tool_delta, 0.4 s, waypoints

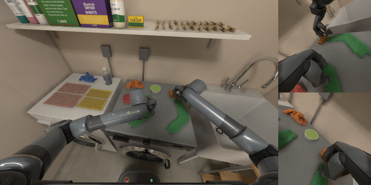R 286 530 472, -1 100 1, -2 -1 100, 28, tips 17 25 123, 26 69 124, 6 69 124, -15 69 121. L 70 525 347, -2 100 -3, -64 -4 -77, 28, tips 17 -25 124, 26 -69 125, 6 -69 124, -15 -69 121. Base. Head 0 46. Camera 1477, 0 72 70, 100 0 0

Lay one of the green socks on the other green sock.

R465512545500500500500t500500500i500500500m500500499r500500500 L644477532503499518500t499500500i500500499m500499500r500500500
